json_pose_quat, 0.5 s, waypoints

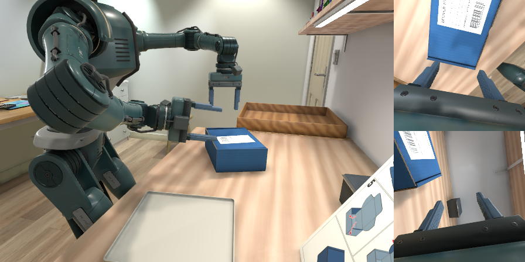R 398 -189 165, 98 12 -14, 13 3 99, 70. L 453 66 164, 0 0 -100, -99 -10 0, 80. Base. Camera 333 -884 345, 2 96 -28, 100 -2 2
{"right": {"position": [0.398, -0.189, 0.165], "rotation": [0.438, 0.494, 0.570, 0.489], "gripper": 0.070}, "left": {"position": [0.453, 0.066, 0.164], "rotation": [0.000, -0.743, 0.669, -0.003], "gripper": 0.080}, "base": [0.000, 0.000, 0.000]}

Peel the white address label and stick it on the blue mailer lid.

{"right": {"position": [0.398, -0.192, 0.167], "rotation": [0.439, 0.495, 0.571, 0.486]}, "left": {"position": [0.454, 0.066, 0.164], "rotation": [0.004, -0.743, 0.669, -0.004]}}
